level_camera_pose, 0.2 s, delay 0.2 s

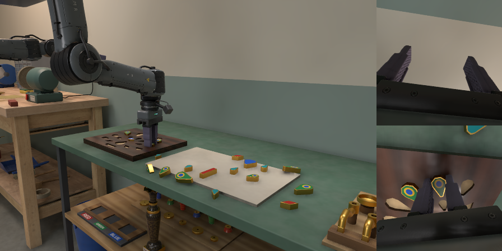R -137 289 1025, 0 100 -1, -45 -1 -89, 25. L -419 -16 1362, 69 17 71, -71 -4 70, 94. Base. Camera 323, 0 21 98, 100 -1 0
R466572506500600499455499411025 L395496591569517571429496570094 B500500500

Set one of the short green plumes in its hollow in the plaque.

R466572506500600500455500411051
